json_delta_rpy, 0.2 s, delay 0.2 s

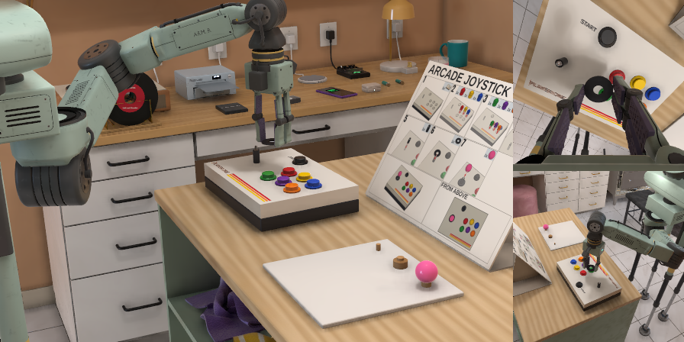R 681 67 138, 0 -1 -100, 47 -88 1, 41. Base. Camera -41 -1439 602, 39 87 -31, 90 -43 -5

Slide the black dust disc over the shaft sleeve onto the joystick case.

{"arm": {"position": {"x": -1.0, "y": 19.5, "z": -10.2}, "grip": 0.27}}
